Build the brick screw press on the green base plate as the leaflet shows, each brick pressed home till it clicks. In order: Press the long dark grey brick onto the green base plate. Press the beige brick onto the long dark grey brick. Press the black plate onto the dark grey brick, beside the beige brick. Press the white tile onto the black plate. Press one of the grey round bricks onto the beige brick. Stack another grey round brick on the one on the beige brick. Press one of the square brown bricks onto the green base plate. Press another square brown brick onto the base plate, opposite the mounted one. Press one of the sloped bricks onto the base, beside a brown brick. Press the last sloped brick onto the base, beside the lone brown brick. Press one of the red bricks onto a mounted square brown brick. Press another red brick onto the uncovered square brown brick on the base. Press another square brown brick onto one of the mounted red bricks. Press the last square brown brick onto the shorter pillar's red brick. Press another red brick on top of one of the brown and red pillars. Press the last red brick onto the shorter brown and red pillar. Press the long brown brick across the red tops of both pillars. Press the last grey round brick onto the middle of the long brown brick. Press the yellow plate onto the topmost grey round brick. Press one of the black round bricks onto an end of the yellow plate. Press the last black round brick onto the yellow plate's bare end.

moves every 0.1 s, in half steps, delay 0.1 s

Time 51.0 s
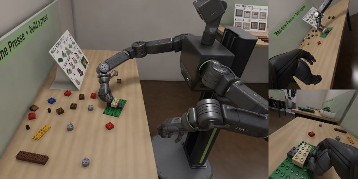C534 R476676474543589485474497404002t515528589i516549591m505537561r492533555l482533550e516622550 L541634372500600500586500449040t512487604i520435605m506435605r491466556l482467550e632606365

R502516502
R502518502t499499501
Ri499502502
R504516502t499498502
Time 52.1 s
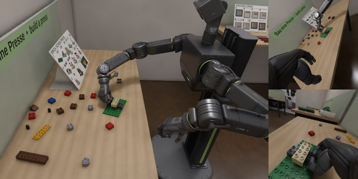C534 R476677474543589485474497404000t515529588i516548589m505537560r492534554l482533548e516623549 L541634372500600500586500449040t512487604i520435605m506435605r491466556l482467550e631606365

R504476502t499496502i499505502
R502478502t499497501
hold
hold
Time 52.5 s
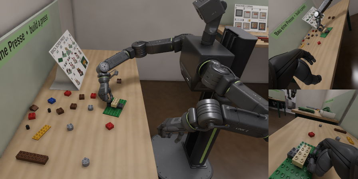C534 R476674474543589485474497404006t514526590i515553591m505537562r492534555l482533550e516622551 L541634372500600500586500449040t512487604i520435605m506435605r491466556l482467550e632607365

hold
hold
hold
R497484520500516502500t500494500i499505500
R490472540502532504500t499489501i498511500e507468568
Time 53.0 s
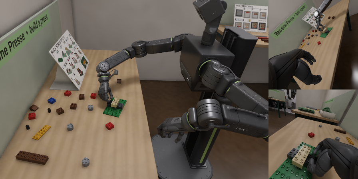C534 R476674474543589485474497404007t514526590i515553592m505537562r492534555l482533550e516621550 L541634372500600500586500449040t512487604i520435605m506435605r491466556l482467550e632606365

R479464573502554506500t498488501i498513500
R472464597502568506500t499491500
R468474613504578508500
R467484619504580508500
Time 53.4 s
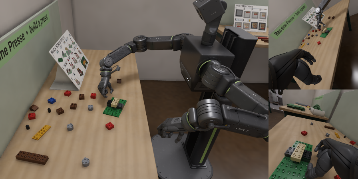C534 R472669483535591477451498413026t513513591i513566592m505537562r492534555l482533550e518616565 L541634372500600500586500449040t512487604i520435605m506435605r491466556l482467550e632607365

R465500619506582508500e541434588
R464510615506580506500e532432563
R470518601504572504500e526444543
R477524583504560504500e517470529
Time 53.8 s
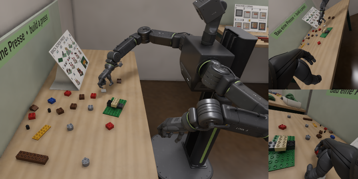C534 R466669502518593468417497444028t513511591i513568592m505537562r492534555l482533550e525605581 L541634372500600500586500449040t512487604i520435605m506435605r491466556l482467550e631607365

R484526557504546502500
R489524534504532502500
R495514518 L502498502
hold
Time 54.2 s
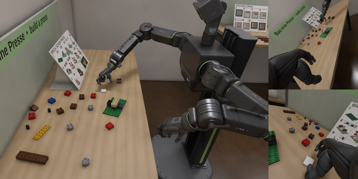C534 R462673513507594466404497471028t513511591i513568592m505537562r492534555l482533550e528602585 L541634372500600500586500449040t512487604i520435605m506435605r491466556l482467550e631607365

hold
hold
hold
R498518494
R496536488
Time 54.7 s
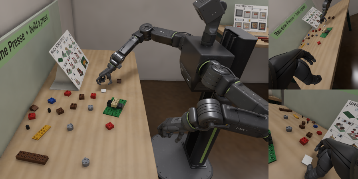C534 R462674514506594467404497474028t513511591i513568592m505537562r492534555l482533550e528603585 L541634372500600500586500449040t512487604i520435605m506435605r491466556l482467550e631607365

R495548484
R495546486
R498538490498500500500
R500528496
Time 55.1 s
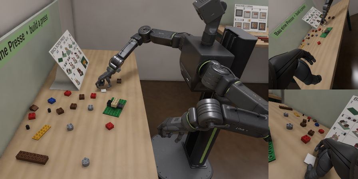C534 R461680511506594467404497474028t513511591i513568592m505537562r492534555l482533550e526607582 L541634372500600500586500449040t512487604i520435605m506435605r491466556l482467550e631607365

R502516500
R502506502500500500500
hold
hold
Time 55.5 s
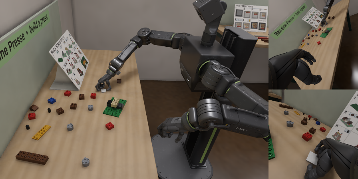C534 R460684511506594466404497474028t513511591i513568592m505537562r492534555l482533550e526610581 L541634372500600500586500449040t512487604i520435605m506435605r491466556l482467550e631607365

hold
R500502500t501505500i501495500
R500506500
Ri501495500
Rt500502500i500495500
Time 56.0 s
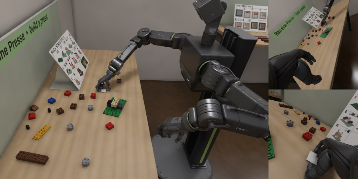C534 R460685511506594466404497474022t514515591i514563592m505537562r492534555l482533550e525610581 L541634372500600500586500449040t512487604i520435605m506435605r491466556l482467550e631607365

Rt500502500i501495500
Ri501495500
Rt500503500i501495500
Rt499501500i500497499
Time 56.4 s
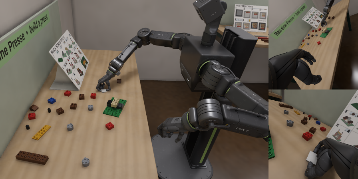C534 R460685511507594466404497474018t514516590i515558592m505537562r492534555l482533550e525610581 L541634372500600500586500449040t512487604i520435605m506435605r491466556l482467550e631607365

Rt500507498i501493496m500500498r500500499l500500499
Rt500512496i502488494m500500497r500500497l501500498
R502496502t500514496i502487494
R502488502t500515495i502485493m500500497r500500498l501500498
R502482502t500513496i502486494r500500498l500500498
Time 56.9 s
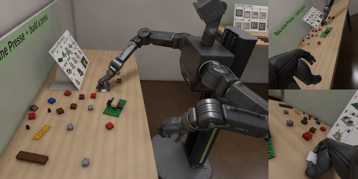C534 R460685511507594466404497474016t515518591i514557591m505537560r492534553l482533548e525610581 L541634372500600500586500449040t512487604i520435605m506435605r491466556l482467550e631607365

R502474498500498500500t500508497i502491497m500500497r500500498e500478502
R505464486500486500500t500506497i502492497r500500498l500500498e490462488
R511454470500470500500m500500497r500500498 Le500498500
R520450445500450500500i501492497r500500498l500501498
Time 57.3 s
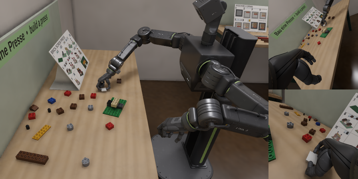C534 R461681510507594466404497472016t514518591i515558592m505537556r492534551l482533546e525607581 L541634372500600500586500449040t512487604i520435605m506435605r491466556l482467550e632607365

R529450423500434500500t500506497i501491496m500500498r500501498
R536454405500424500500t500508497i501489496m500501498
R542460394498418500500t500509497i501488495l500501499
R544472390498416500500t500511496i502487494r500501499
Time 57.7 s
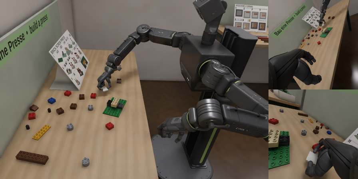C534 R464674499517594472418498443016t515519591i515558592m505537554r492534548l482534544e522604576 L541634372500600500586500449040t512487604i520435605m506435605r491466556l482467550e631607365

R544482390496416500500t500513495i503485493
R540496400496426500500t500511495i502487493
R533506417498438500500t500510496i502488495r499501499e474534407
R524514443498454500500t500511496i502487494
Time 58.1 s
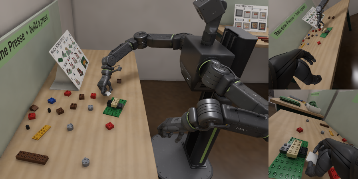C534 R471670482529594482452498412017t514518591i514558592m505538553r492535547l482535543e517612564 L541634372500600500586500449040t512487604i520435605m506435605r491466556l482467550e631607365

R517514465498468500500t500513495i503485493
R509512484t501514494i503484492
hold
Rt500510496i501488495
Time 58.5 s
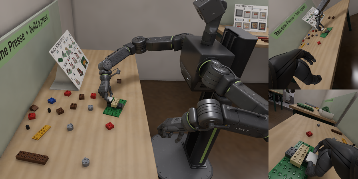C534 R475673474532594488472497404016t515518591i515557592m505538553r491536547l482535543e515616554 L541634372500600500586500449040t512487604i520435605m506435605r491466556l482467550e632607365

Rt500506497i499492496l500500499
hold
hold
R504502502500500498500
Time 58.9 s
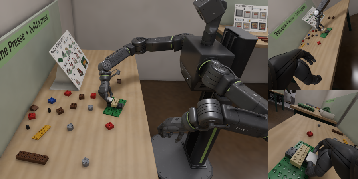C534 R475673474532594488473497404016t515519591i514558593m505538553r491536547l481535542e515617554 L541634372500600500586500449040t512487604i520435605m506435605r491466556l482467550e632607365

R504504502500500494500
R506506500498502490500
R506506500498502490500
R506506500
